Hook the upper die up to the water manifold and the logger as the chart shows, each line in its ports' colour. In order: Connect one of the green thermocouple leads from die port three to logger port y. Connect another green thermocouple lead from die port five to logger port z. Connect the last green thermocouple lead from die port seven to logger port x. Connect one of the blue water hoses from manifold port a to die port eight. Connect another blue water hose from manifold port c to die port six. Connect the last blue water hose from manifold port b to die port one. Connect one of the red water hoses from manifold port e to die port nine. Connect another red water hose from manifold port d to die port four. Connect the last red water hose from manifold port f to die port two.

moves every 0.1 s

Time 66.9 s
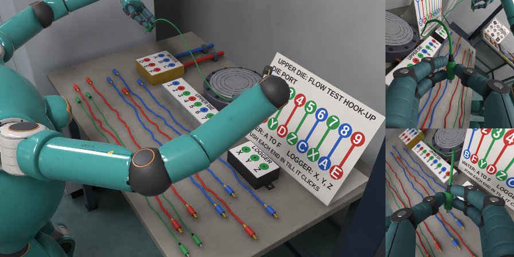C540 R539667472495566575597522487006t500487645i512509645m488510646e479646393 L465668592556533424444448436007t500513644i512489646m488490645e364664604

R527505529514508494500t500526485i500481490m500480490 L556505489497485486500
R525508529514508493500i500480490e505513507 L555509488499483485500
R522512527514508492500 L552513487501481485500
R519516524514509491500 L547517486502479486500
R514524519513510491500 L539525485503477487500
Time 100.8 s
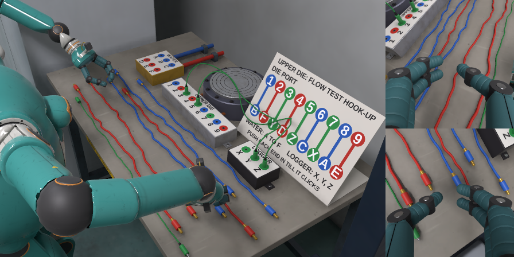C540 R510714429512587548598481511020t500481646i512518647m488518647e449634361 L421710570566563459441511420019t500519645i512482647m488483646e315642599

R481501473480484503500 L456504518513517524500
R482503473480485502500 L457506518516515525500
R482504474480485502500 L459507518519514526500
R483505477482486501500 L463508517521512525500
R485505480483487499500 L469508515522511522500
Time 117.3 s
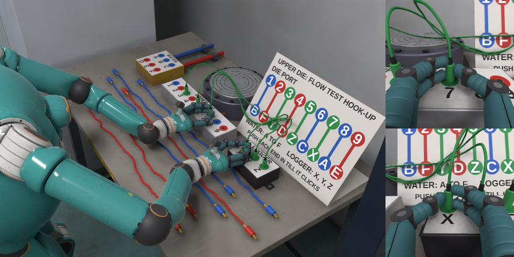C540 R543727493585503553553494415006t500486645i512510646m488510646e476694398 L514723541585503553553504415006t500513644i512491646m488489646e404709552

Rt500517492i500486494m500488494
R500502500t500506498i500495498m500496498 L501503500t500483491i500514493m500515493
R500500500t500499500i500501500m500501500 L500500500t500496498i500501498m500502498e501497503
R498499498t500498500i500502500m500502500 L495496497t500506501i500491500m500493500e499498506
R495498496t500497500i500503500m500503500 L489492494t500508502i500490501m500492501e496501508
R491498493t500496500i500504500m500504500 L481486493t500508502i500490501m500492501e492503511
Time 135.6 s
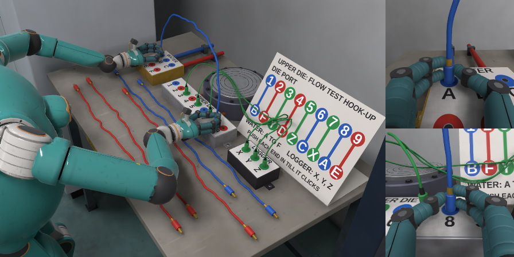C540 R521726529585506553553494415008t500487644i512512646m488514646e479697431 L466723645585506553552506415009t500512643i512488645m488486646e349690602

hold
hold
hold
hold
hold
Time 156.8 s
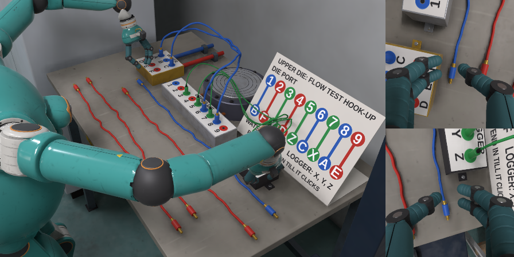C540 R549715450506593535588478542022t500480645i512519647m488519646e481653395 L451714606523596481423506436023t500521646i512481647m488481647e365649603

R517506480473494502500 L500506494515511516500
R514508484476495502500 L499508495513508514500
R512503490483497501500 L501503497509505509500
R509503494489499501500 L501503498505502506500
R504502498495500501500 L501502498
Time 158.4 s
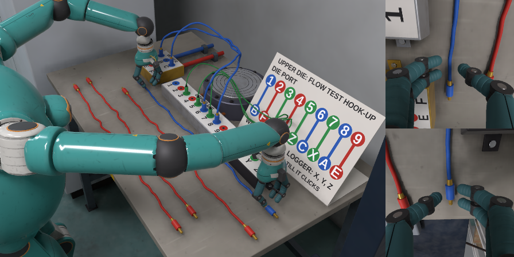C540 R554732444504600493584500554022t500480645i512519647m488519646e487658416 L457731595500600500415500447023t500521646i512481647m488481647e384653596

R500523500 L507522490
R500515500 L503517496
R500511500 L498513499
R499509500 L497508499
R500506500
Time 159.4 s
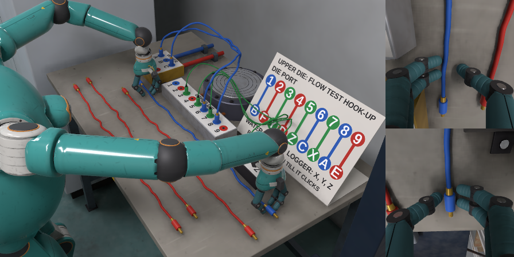C540 R554738444504600494584500554019t500481645i512517646m488517646e487662417 L455737591501600500415501447021t500519645i512481646m488480646e384656596

Rt500504500i500497500m500496500 L473504495t500502501e479493511
R500505500t500504500i500497501m500496500 L474504502t500503501
Rt500504500i500497501m500496500 L479502509
Rt500502500i500497501m500496500 L489494509t500504502
Rt500501500i500501500m500499500 L498485508m500501501
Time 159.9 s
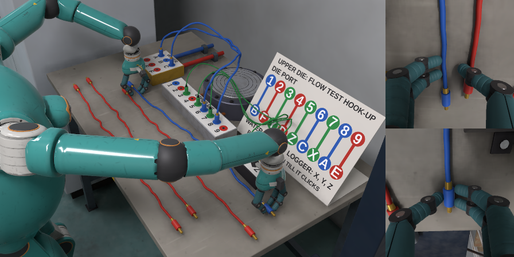C540 R554738444504600494584500554014t500483646i512515646m488514647e487662417 L445736593500600500415500447023t500521646i512481646m488481646e375653600

Rt500511496i500493498m500492497 L500479512t500501500
Rt500522490i500486494m500485493 L495481518t500499499m500499500
Rt500529484i500479490m500478489 L491484521500499500500t500498499m500500499
Rt500527485 L490485522
L490485522500499500500
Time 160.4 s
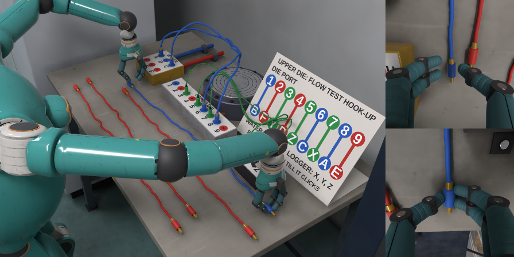C540 R554738444504600494584500554010t500486644i512514645m488513646e487662417 L441726603501600500416500447022t500520645i512481646m488481646e370649602

L491486520500499501500
L495491513
hold
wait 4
L501501500
hold
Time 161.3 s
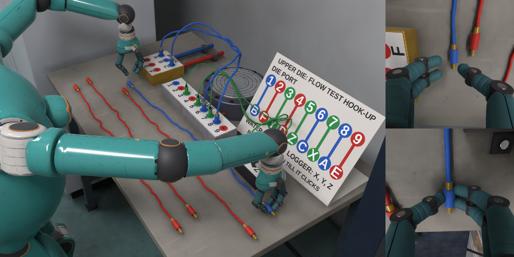C540 R554738444504600494584500554010t500486644i512514645m488513646e487662417 L440723607500600500416500446022t500520645i512481646m488482646e367648603

hold
hold
L499509494504497502500e505497498
L498517490506494504500
L500524492505495503500
L500528497
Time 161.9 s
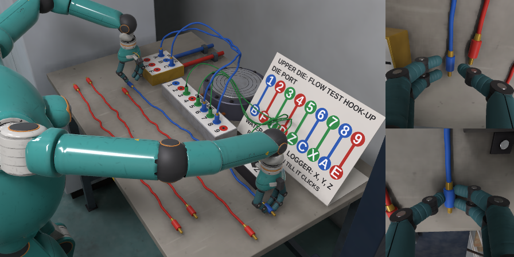C540 R554738444504600494584500554010t500486644i512514645m488513646e487662417 L439731605496600506419500441022t500520645i512481646m488482646e370649602

L500524500
L500516500
L500511500
L501509500
hold
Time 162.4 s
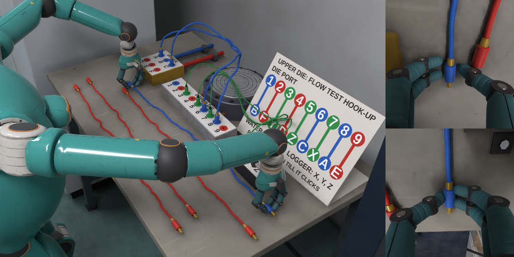C540 R554738444505600494584499554010t500486644i512514645m488513646e487662417 L439737605496600507420501441022t500521645i512482646m488482646e371653602

Rt500525487m500477489 L500507499
Li500499501
hold
Lt500496500i500502501m500503500
Li500503501m500504501
hold
Lt500496500i500504500m500504500
Lt500496501i500504501m500506500
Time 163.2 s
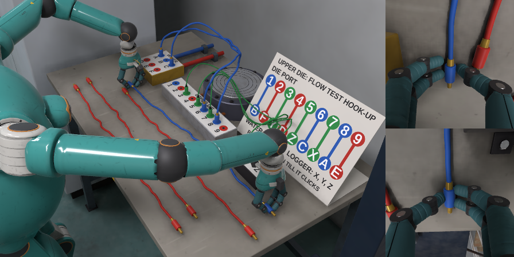C540 R554738444504600494584499554010t500486644i512514645m488513646e487662417 L439737605497600506420501441016t500518645i512483646m488485647e371653602

Lm500506500
Lt500501501i500504501m500501500
Lt500501500i500505500
Li500505500
Li500505500
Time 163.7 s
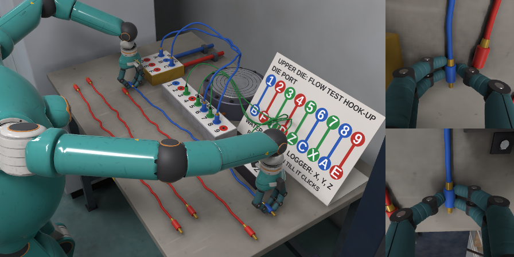C540 R554738444504600494584499554010t500486644i512514645m488513646e487662417 L439737605496600506420501441013t500518646i512488646m488486647e371653602

Lt500499500i500499500m500502499
Lt500488495i500507497m500510496
Lt500478489i500515493m500518492
Lt500471485i500521490m500523489
hold
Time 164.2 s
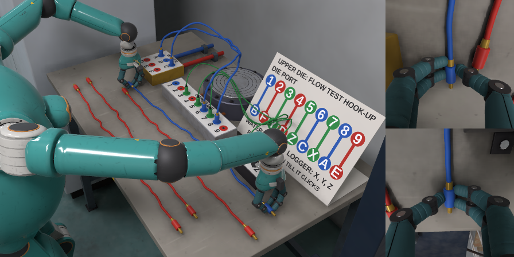C540 R554738444504600494584500554010t500486644i512514645m488513646e487662417 L439737605496600506420501441009t500515644i512490645m488488646e371653602

hold
R500503500t500519491i500485494m500482492
R500502500t500507498i500495499m500494498
Rt500499500i500501500m500501500
R500501499t500498500i500502500m500502500
R500499499t500498500i500503500m500503500
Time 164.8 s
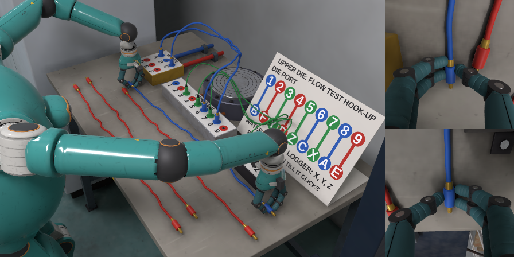C540 R554738444504600494584500554014t500484645i512515646m488514647e487662417 L439737605496600507420501441009t500515644i512490645m488488646e371653602

R500495500
R500484500m500501500
R500474500t500499500m500503500
R500468500t500498500
R500469500i500501501e499481498
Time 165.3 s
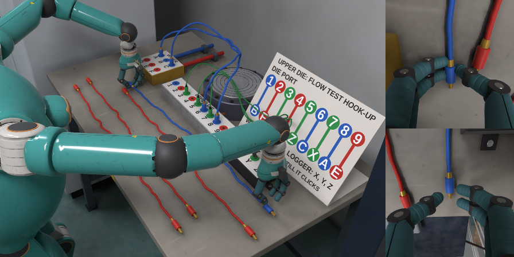C540 R554726444504600494584500554019t500482645i512517646m488518646e486657415 L439737605496600507420501441009t500515644i512490645m488488646e371653602

R501481500t500498500
R500494501i500502501
Ri500501500
hold
R501501500
hold
R499507502500501500500
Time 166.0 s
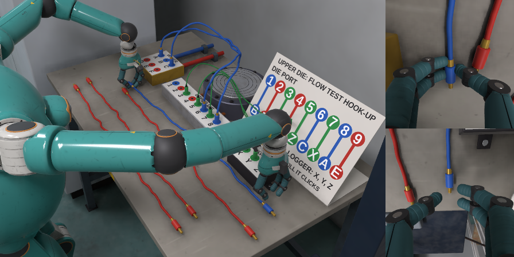C540 R554723444504600494584500554021t500480645i512519646m488519646e486654415 L439737605496600507420501441009t500515644i512490645m488488646e371653602

R496516506500502500500
R495524506500502500500
R497529504
R500527502
R501521501
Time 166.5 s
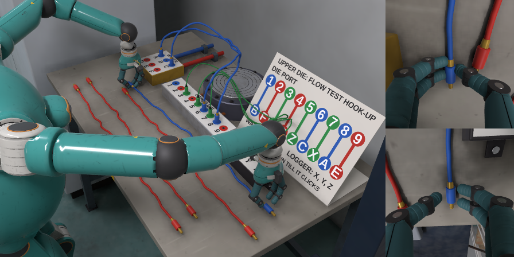C540 R552735446504600493586500552021t500480645i512519646m488519646e487659416 L439737605496600507420501441009t500515644i512490645m488488646e371653602

R500514500
R500511501
R500508501
hold
Rt500500501
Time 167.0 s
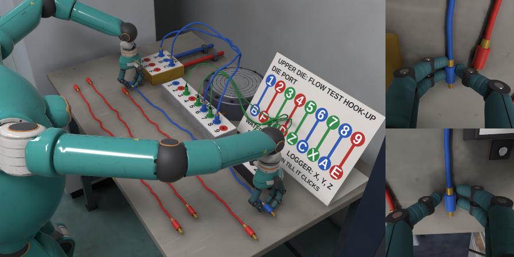C540 R552738446504600494586499552021t500481645i512518646m488519646e487662416 L439737605497600507420501441009t500515644i512490645m488488646e371653602

Rt500499501i500502501
hold
Rt500504501i500497501m500495500
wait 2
Rt500506500i500495500m500495500
Rt500506500i500495500m500495500
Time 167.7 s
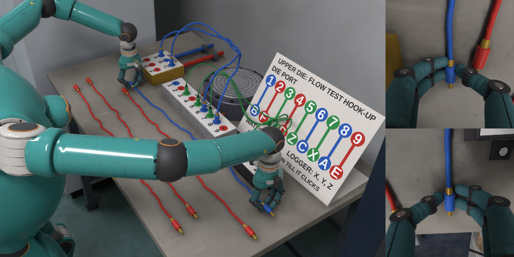C540 R552738446504600494586500552014t500484646i512515647m488514647e487662416 L439737605497600507420501441009t500515644i512490645m488488646e371653602

Rt500501499i500495500m500500499
Ri500495500m500500499
Rt500500499i500495500
Rt500513495i500494497m500491497
Rt500524489i500487494m500482493
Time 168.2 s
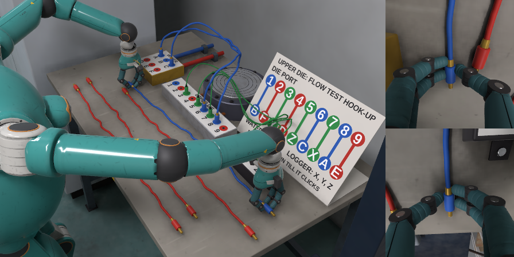C540 R553738446504600494586499552010t500485645i512511646m488513646e487662417 L439737605496600507420501441009t500515644i512490645m488488646e371653602

Rt500531483i500481490m500476489
Rt500529484i500480490
hold
hold
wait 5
R499496501 L499497500
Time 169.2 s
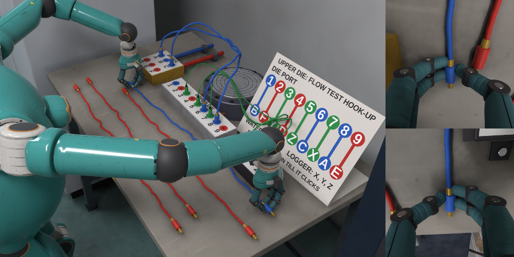C540 R552738446504600494586499552008t500487644i512511646m488513646e487662416 L439737605496600507420501441009t500515644i512490645m488488646e371653602

R498485502 L500487500
R497471505500501500500 L501473501499500500500
R494463507501502501500 L499463502498498499500e494481499
R490459510504507504500 L497458504496493498500e489479500
R488454513508512506500e497477495 L497454507494487496500
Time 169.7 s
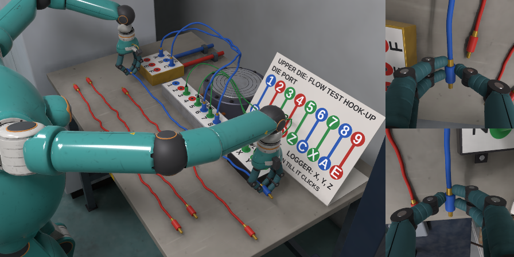C540 R549721450501600498589500545008t500487644i512511646m488513646e486654414 L439720606498600502424500435008t500514644i512490646m488488646e368645602

R486452515511516508500e497478494 L496453510491484495500
R484451516512518509500e496481494 L495451512489483494500
R483453517512518511500 L494453512488482493500
R483454518513517512500 L495455512489482493500
R483458521513516513500 L496458513489483493500
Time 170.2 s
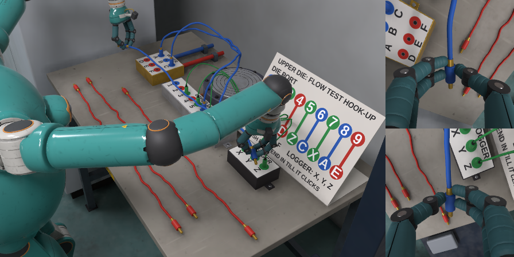C540 R541694461487596524598510516008t500487644i512511646m488513646e484644411 L436694612513598484448493415008t500514644i512490646m488488646e357638603

R482459526513515514500 L498459514489485492500
R481462534513512514500 L500462515490486491500
R480466542513510514500 L504466515491487491500
R480472548512508514500e502496519 L509471515492488491500
R480476554512506514500e502498524 L512476515493489491500
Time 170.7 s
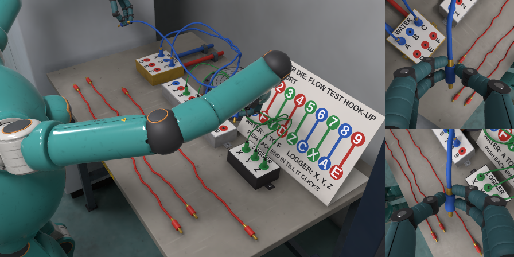C540 R530675483471582549595532502008t500487644i512511646m488513646e484641416 L439675619534590473468485407008t500514644i512490646m488488646e352636603

R480480559512504513500e502502528 L515481515495491491500
R479484563513503511500 L518484514496492491500
R480489566513503510500 L520489514497492491500e509499499
R480492568513503509500 L522492514498492491500
R480496570513503507500 L523495513499493491500
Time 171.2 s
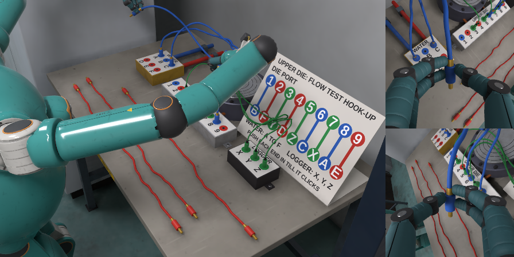C540 R520667518461562568587548506008t500487644i512511646m488513646e486644432 L450667626552581474479483404008t500514644i512490646m488488646e357636602

R480498571514503505500 L524498513499494490500
R480502572515504503500 L524501513500494489500
R479504572517505501500 L524504512501494488500
R479507571518506499500e494529526 L524506511501495487500
R478509570520508497500e493532526 L523509510501495486500
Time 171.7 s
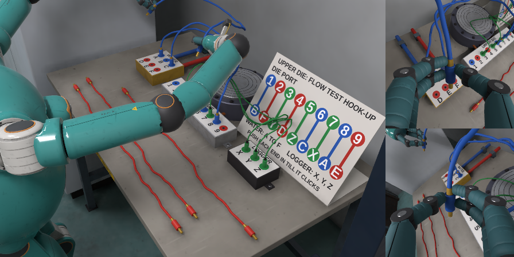C540 R511668553464542584586549512008t500487644i512511646m488513646e483655450 L462668632569570480485486402008t500514644i512490646m488488646e361640603

R477512569521510496500e492534522 L522511510501495485500
R476515566520513494500e490536521 L519515509502494484500
R475523559519516493500e489539518 L516521507503493484500
R473524551519518491500e486539516 L512522506503492484500
R473532539517521491500e487537512 L507529502503491485500
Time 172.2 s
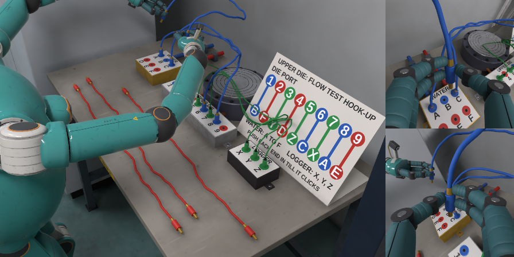C540 R499678587490514599594535504008t500487644i512511646m488513646e477673461 L472676637587548491494493400008t500514644i512490646m488488646e356650605

R474536528515522491500e488528511 L503535500504490486500
R477537513512523490500e491515509 L498536498505489487500
R480535503509523490500e489515510 L495533497505488488500
R485539497504527491500e483521515 L493535495505486489500
R485543495501530492500e475526523 L493540494505485489500
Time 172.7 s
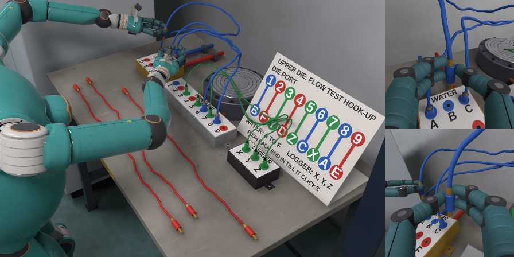C540 R489697594534495594593520468008t500487644i512511646m488513646e471685467 L471694637595528514515500401008t500514644i512490646m488488646e346661607

R487538493496534493500e467525528 L494537496506483488500e502517500
R489534492491536495500e456532530 L496535497506482489500
R492527491488533498500e450532528 L499528497506482491500
R495525490487528500500e451525525 L500527498505483494500
R498518493489520500500e461513520 L502519498504487497500
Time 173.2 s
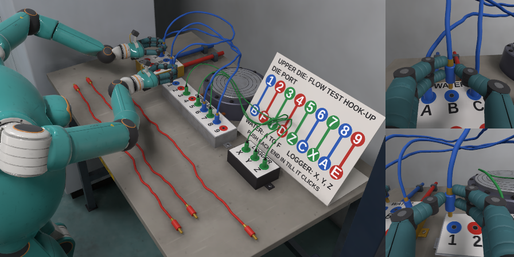C540 R484716589581505558558501419008t500487644i512511646m488513646e449699481 L469713636588508547547505412008t500514644i512490646m488488646e351672606

R499514498493511501500e473507514 L504515497502492500500e512517496
R500507500497505501500e486503508 L504508498501496500500e507510498
R500503500500502500500 L502504499500498500500e504504499
R500500500 L500500500
hold
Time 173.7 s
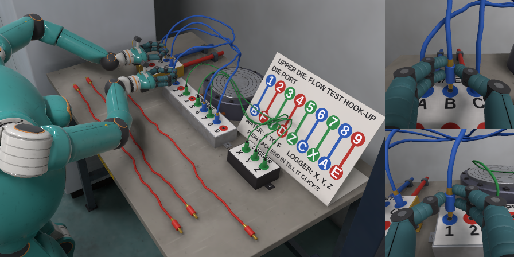C540 R484719588585507552552498415008t500487644i512511646m488513646e442701485 L470716635585508553552506415008t500514644i512490646m488488646e354676605

hold
hold
hold
hold
R500500500
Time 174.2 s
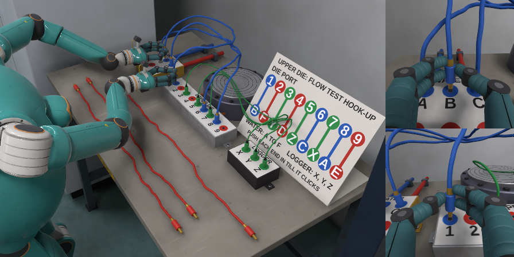C540 R484719588585507552552498415008t500487644i512511646m488513646e442701485 L470716635585508552552506415008t500514644i512490646m488488646e354676605

hold
hold
R502505503499500499500 L502503501501500499500
R504509505 L503505502502500497500
R503508504499500499500 L502507502
R501505501 L501505501
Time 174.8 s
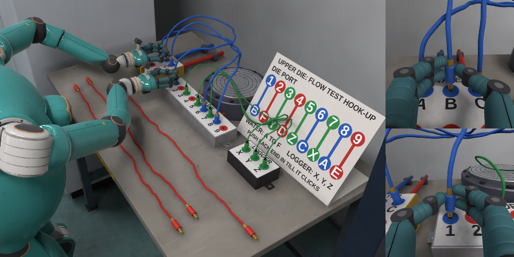C540 R485721590585507552552496415008t500487644i512511646m488513646e439701487 L471718636585505553552506415008t500514644i512490646m488488646e355679604

R500506500 L500506500
R500508499 L500507499
R500509500 L500509500
R500510500 L500509500
R499512500 L499512499
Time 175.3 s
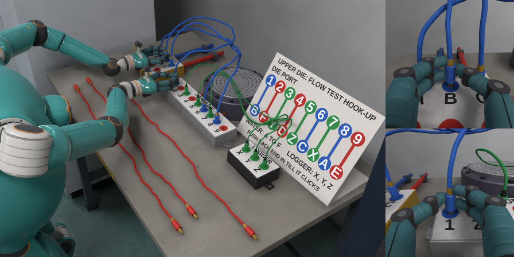C540 R485725589585506552552496415008t500487644i512511646m488513646e437701488 L471721636585504553552506415008t500514644i512490646m488488646e356681603

R500513500 L499514500
R500514500 L500513500
R500516500 L500515500
R501516500 L500515500
R501515500
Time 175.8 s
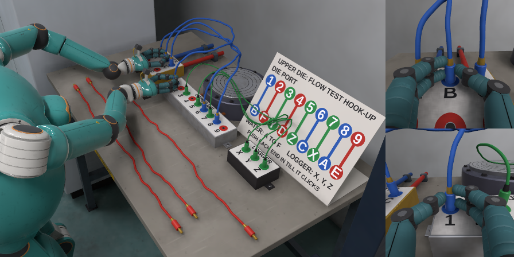C540 R485727589585505552552496415008t500487644i512511646m488514646e434701489 L471723636585503553553506415008t500514644i512489646m488488646e357684602

hold
L500512500
hold
R500512500
R500511500 L500510500
R500505499 L500504500
R501498499 L500498500
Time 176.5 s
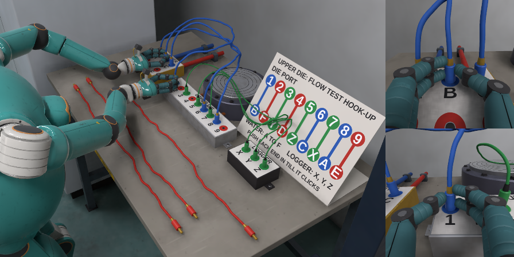C540 R485727589585505552552496415008t500487644i512511646m488514647e435701489 L471723636585503553553506415008t500514644i512489646m488488647e357684603

R501497499499500502500 L500497500
R500498499
R500502499 L500501500
R500505499 L500505500
R499506499
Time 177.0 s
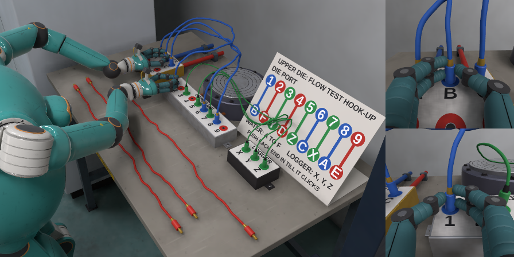C540 R485727589585507552553496415008t500487644i512511646m488514646e436702488 L471723636585504553552506415008t500514644i512489646m488488646e356683603

L500505500
hold
hold
R500503500t500524487i500482491m500479490 L500502500t500477488i500518491m500520490
R499500499t500513494i500492496m500489495e506499498 L500500500t500488495i500508496m500510495
R494495494t500498500i500504500m500501499e512503492 L498499498t500501500i500496500m500498499
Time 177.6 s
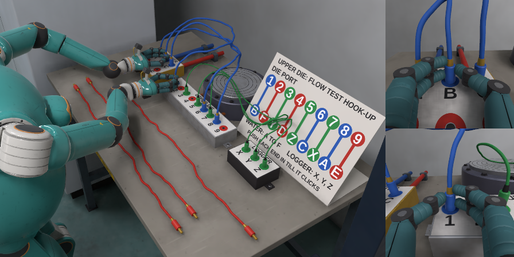C540 R485726589585507552553496415009t500486645i512511646m488514647e437702488 L471723636585505553552506415009t500514644i512489646m488487646e356683603

R488489487t500493501i500508501m500505500 L495498496t500506501i500492501m500493500
R483482478t500492501i500509501m500507500e515518478 L491497494t500506501i500491501m500493500
R485480470t500493501i500507501m500506501e516522473 L488498493t500506502i500493501
R492479461501500499500i500503500e523521465 L487499493t500502501i500497500m500498500
R500479452501498498500e531517457 L486498492499502501500
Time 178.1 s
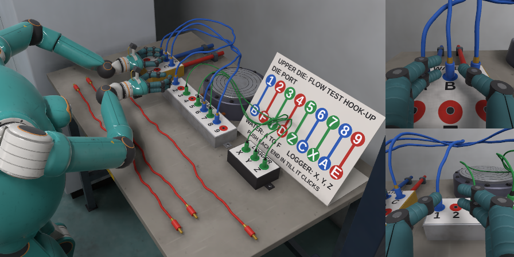C540 R478716575584507554554496416022t500479645i512519646m488519646e446710475 L466721632585505552552506415024t500521646i512480647m488480646e352681604

R508483445498493495500e541512444 L485497491498505504500i500501500
R514486441496488491500e547504431 L485496490497507506500
R519492439495484489500e549495418 L485496489495510508500
R521495438494481489500e545482410 L485495489495513510500
R522499438492480489500e538469405 L485496489494515512500
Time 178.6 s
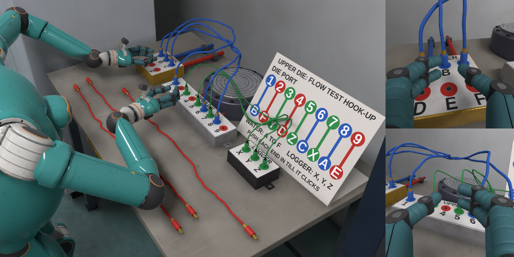C540 R485710543567501574572479434023t500479645i512519646m488519646e470710437 L458719626591520536536506407023t500520646i512481647m488480646e341670607

R523500438491480490500e529457405 L485495489494516513500
R525502438488480492500 L485496488494517514500
R525503440485481494500e509435418 L486495487495517514500
R527503441483482495500e498429429 L486493487497518514500
R528504441481483496500e488432439 L486494487498519515500
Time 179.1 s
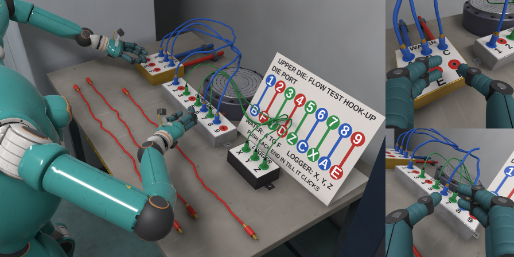C540 R496710514542512590585460466023t500479645i512519646m488519646e478680392 L451716620590543508507503400023t500520646i512481647m488480646e332657606

R529504441478484497500 L487494487499520516500e494489498
R529504442476485499500 L488495485500520516500
R531503442476487500500 L488495485502521516500
R531504442476488500500 L490493484505522516500
R530505442475489501500 L491495484507522516500
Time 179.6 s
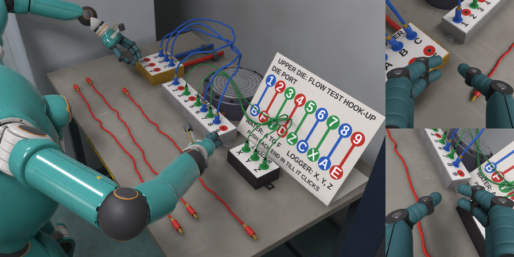C540 R512711479517552584588454511023t500479645i512519646m488519646e468653373 L443712610569569477465503406023t500520646i512481647m488480646e332652606

R530505442474490501500 L491497483508521517500
R530505443473491501500 L491500483510521518500
R529506443472493501500 L492501483512520519500
R529507444471495501500 L493503483514519519500
R529508446470496501500 L493505482515518519500
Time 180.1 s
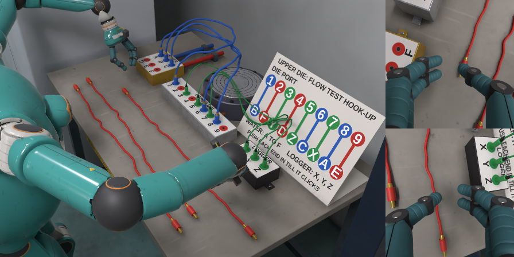C540 R526714447505586551586471541023t500479645i512519646m488519646e467646373 L438713601532591476432505427023t500520646i512481647m488480646e344648606

R527508452470497500500 L494507484515517518500
R524508459471498500500 L495506486515516517500e531490496
R520507467473498501500 L497506489515514515500e528492496
R516506474477499501500 L498505491513511512500e525495496
R513505483483499501500 L498505493509506508500
